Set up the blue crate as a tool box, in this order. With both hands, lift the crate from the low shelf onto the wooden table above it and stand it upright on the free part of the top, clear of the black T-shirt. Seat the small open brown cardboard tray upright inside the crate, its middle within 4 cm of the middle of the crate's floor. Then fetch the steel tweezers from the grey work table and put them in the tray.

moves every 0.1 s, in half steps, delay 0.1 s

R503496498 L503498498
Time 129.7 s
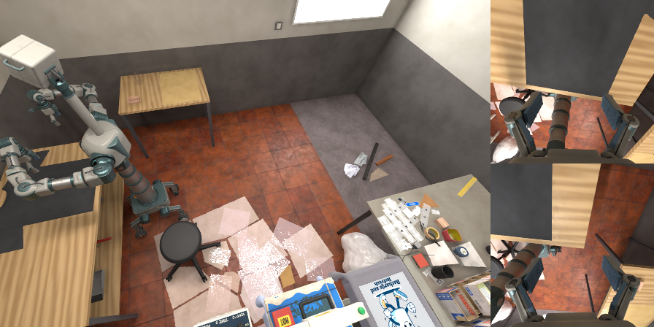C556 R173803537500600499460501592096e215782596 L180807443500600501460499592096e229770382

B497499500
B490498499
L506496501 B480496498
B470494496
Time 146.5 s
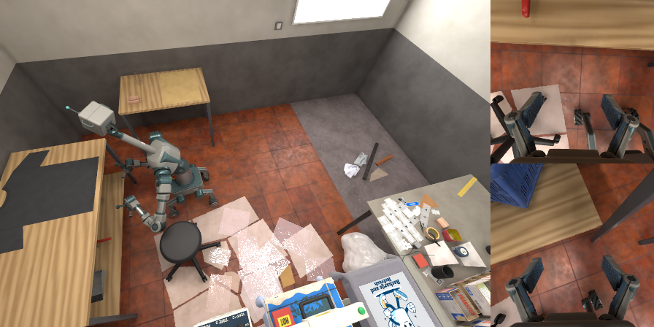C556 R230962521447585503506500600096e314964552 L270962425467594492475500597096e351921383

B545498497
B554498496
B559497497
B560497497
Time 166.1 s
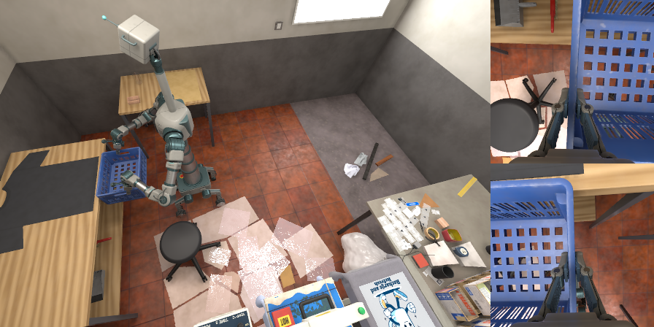C556 R253876522467594493477499597010e308843594 L298876431468594492477501597010e387833401

R505490497e451434528
Re453434523
Re455432516
R507490495497496499500e459430511
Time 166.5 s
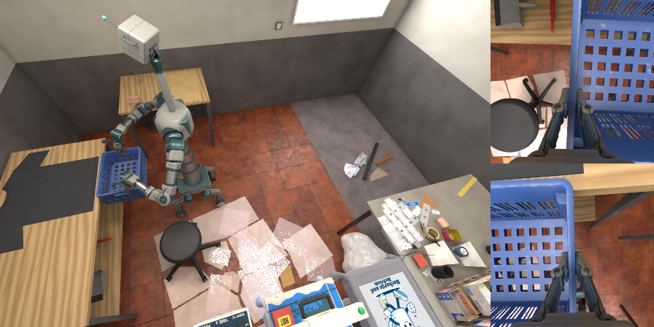C556 R253876522466594493477499597010e297829601 L298876432468594492477501597010e387833401

Re461426507
R508480490e466438496 L500480500
R510458479e475460485 L502460489
R514434464e481474472 L504434473
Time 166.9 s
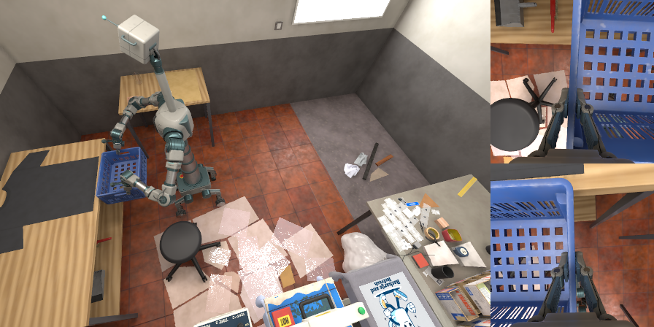C556 R253875521467594493477499597010e290815603 L298875431468595492477501597010e387832401

R517410450e477472460 L508412458
R518398442e475468449 L509400450
R519396436498496501500e475464442 L508396444
R516404428497498499500 L498402433501498504500
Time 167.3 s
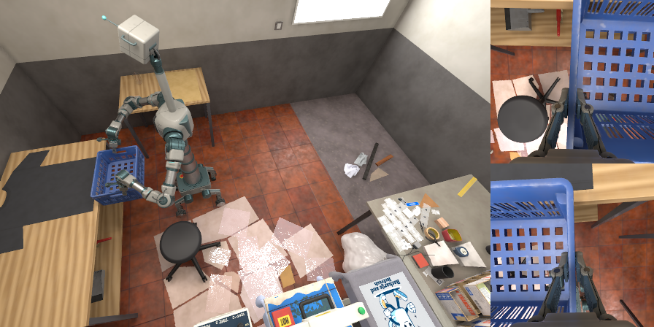C556 R256858512467594493478499597010e285809597 L300858421469595492478501598010e389824395

R514418421497500499500 L486418420501502504500
R509438414498504501500 L474440412502504506500
R504460410497506502500 L462462405502506506500
R502476411497508502500 L454476403501508504500
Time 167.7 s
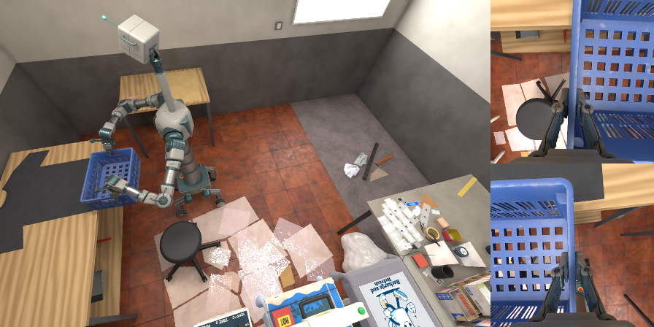C556 R257844496467594495483499598010e281803580 L297845403468595494483500599010e390815390

R502484411496508501500 L450484406501508504500
R501486412497510502500 L447488408501508504500
R502486411497510502500 L448490410501510504500
R502488411497510502500e526480400 L449488411501510504500
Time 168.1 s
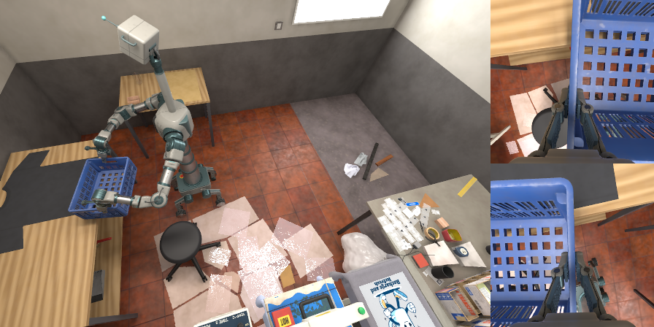C556 R255843477467594499493498600010e283801560 L286844381467595498493500600010e383812390

R504488413496508501500e531476404 L450488416499508503500
R503486423494508502500 L454488429499508503500
R505486441495504503500 L465488449499506503500
R506486462495500503500 L478486474
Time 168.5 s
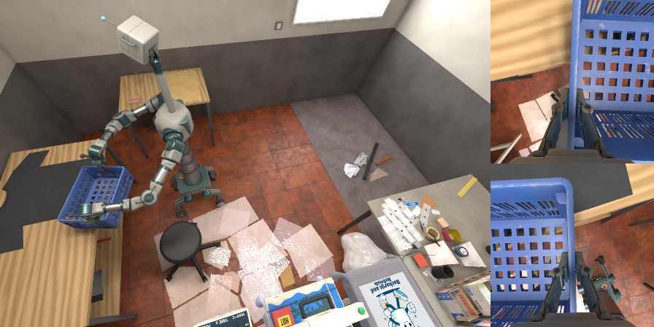C556 R254844461467594502502498600010e289797541 L276844361467594501502500600009e368808393

R509486482 L491486497
hold
R509488496 L499488513501498502500
L498488511
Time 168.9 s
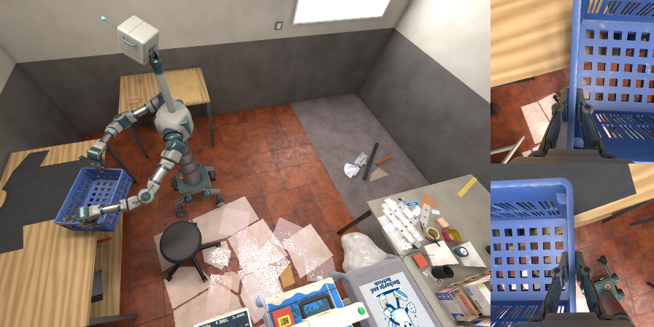C556 R254843458466594502503499600010e291796536 L275843358467594500503501600010e364805394

hold
B502500501
B508501503
B517503507
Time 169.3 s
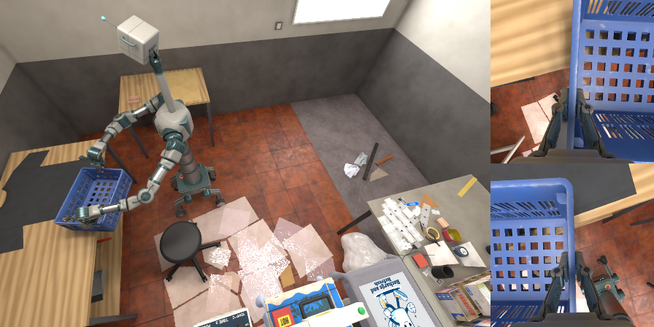C556 R254843458466594502503499600010e291796536 L275843358467594500503501600009e364805394

B528504511
B538506515
B546507519
B553508522
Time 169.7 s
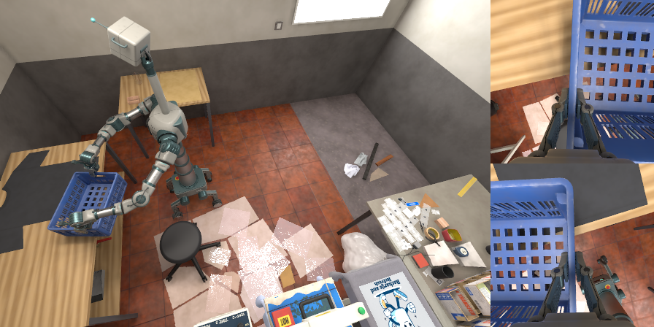C556 R245843447466594501499499600010e281796528 L269843348467594499499501600009e357805389

B558509524
B563510525
B567510527
B568510528
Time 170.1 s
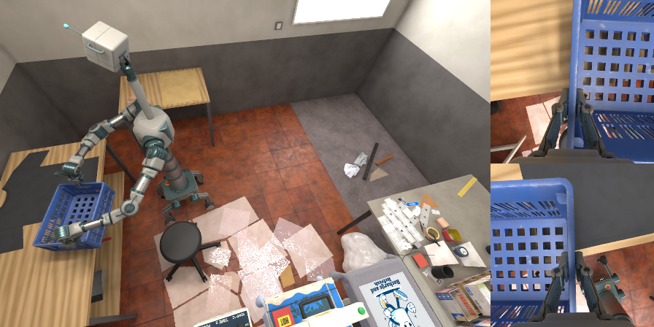C556 R228843424466594498492499600010e259796508 L259843327467594497492501600009e345805375

B567510527
B566510526
B562510525
B557509524
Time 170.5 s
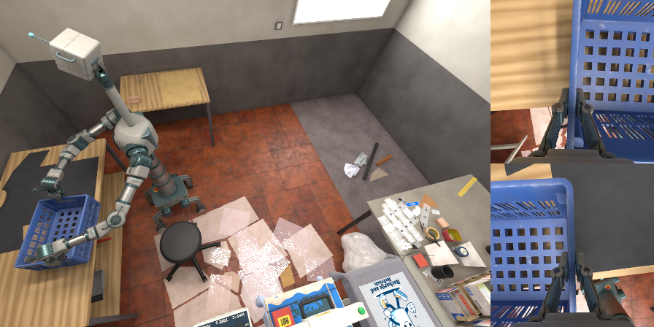C556 R210843398467594496484499599010e234796484 L250844304467594494484501599009e332805358

B551508521
B544506518
B535505514
B526503510
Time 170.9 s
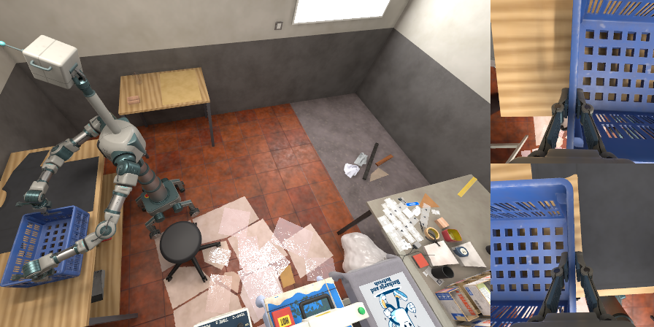C556 R200844377467594494478499598010e217796464 L244844285468594492478500598009e323805345

B516502506
hold
hold
hold
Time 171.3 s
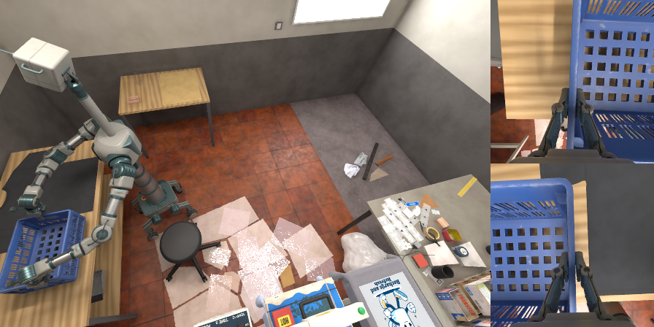C556 R197844372467594493477499597010e211796457 L243844281468594492477501597009e320805340

hold
R508490494497496499500
hold
hold
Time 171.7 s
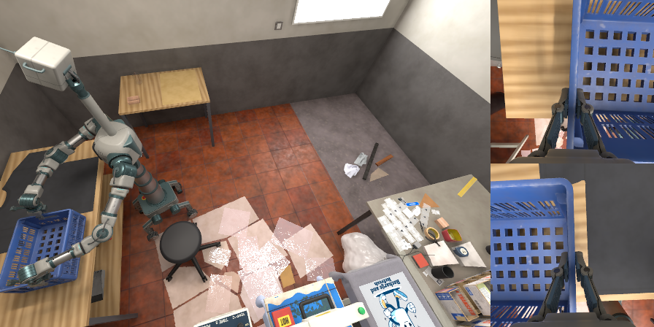C556 R197843372467594493477499597010e211796457 L243844281468594492477501597009e319805340

R509488496
hold
hold
R514506507 L496506519
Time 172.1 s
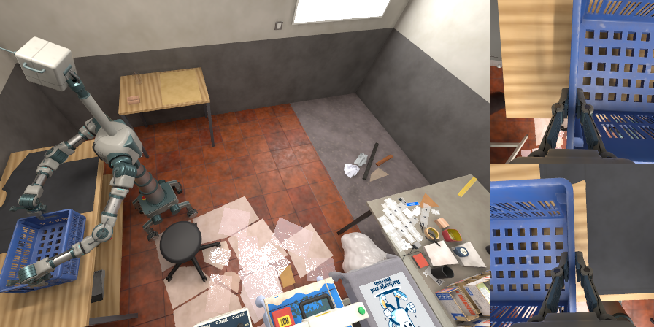C556 R197843372467594493477499597010e212796457 L243843281468594492477501597010e319805340

R518522516497498499500 L496520527
R516524516497498499500 L499524527
R513516508 L497516521502498503500
R511512502 L496512515
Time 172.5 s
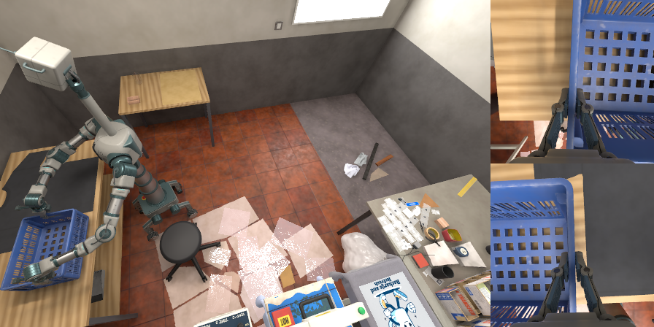C556 R198849375467594493477499597010e210800460 L244849284468594492477501597010e322808340

R512510499 L496508512
R511504498 L498504511
hold
hold
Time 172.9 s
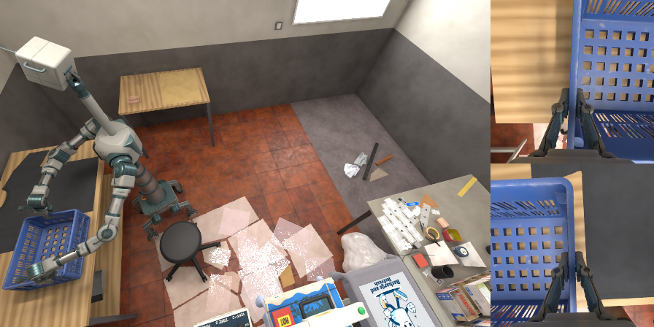C556 R198852376466594493478499598010e210802461 L244851285466594491478501597010e323810341

R509494496499496498534 L496500508502498499534
hold
L497498507
hold
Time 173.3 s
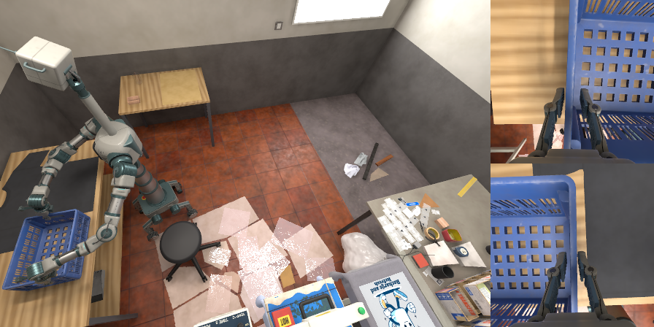C556 R199852375467594493477499597028e211802460 L243852285467594492477501597037e322810341

hold
hold
R499484503 L501484504
R501462502 L502462503
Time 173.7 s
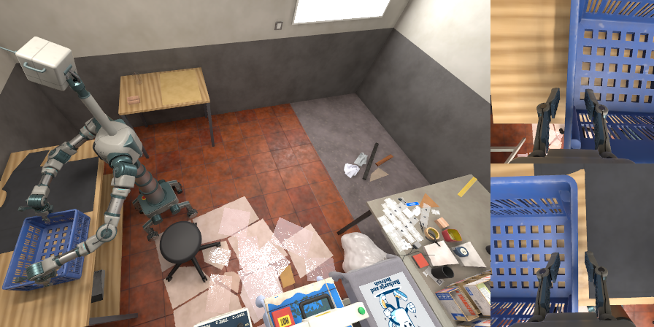C556 R200851375467594492476500597044e211802460 L243852285467594492477500597044e322810341

R502436503 L501434504
R504414509e492454496 L500412507
R505414525501498497500 L491414523499510498500
R508436550501494494500 L481434550499522496500
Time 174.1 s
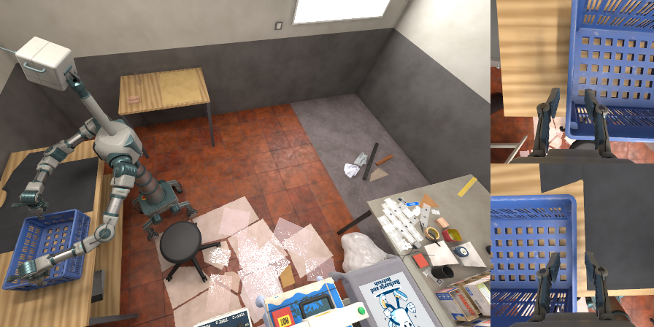C556 R200837376467594492476500597044e209796460 L243837286467594492477501597044e322806340

R510466568503492493500 L472462570497532492500
R509490574504492492500 L470482576494534492500
R511502573503492491540e468508549 L470496576495536493540
R512506571505492489540e467496551 L472498572497536492540
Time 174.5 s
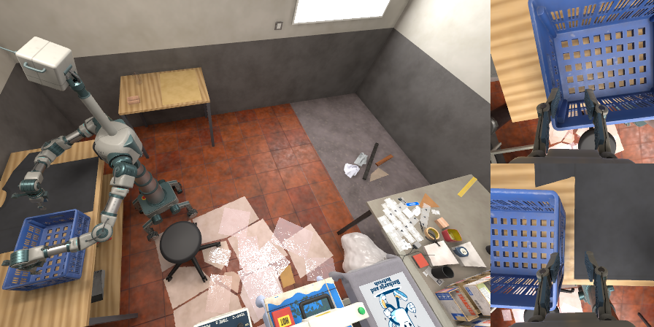C556 R202831389472596491470500595044e201795469 L237831300471595496500504600044e319804339

R512506571506492491540e468488553 L472498572497536492540
R513506569504492492538e469484555 L474498571497536492537
R513506569504492492500e474492551 L475498570497536492500
R511504570505492489500e481504550 L474498571497536492500
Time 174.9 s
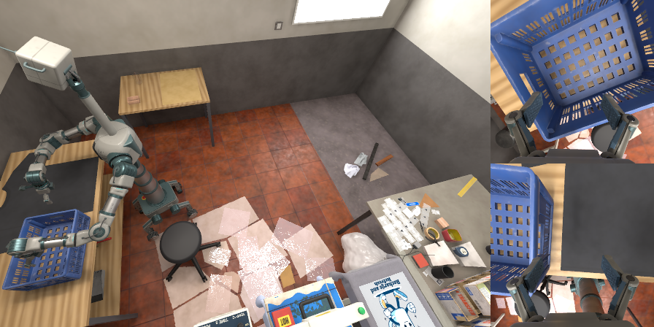C556 R204833404478597492464500593096e193793482 L231832315476597500527506596096e315805341

R511506570505492489500e483510553 L474496568496534491500
R512506567504492492500e483494550 L472496570494534492500
R512506567504492492500e483484553 L474498568495534493500
R513504569504492492500e485490556 L474498568497536492500
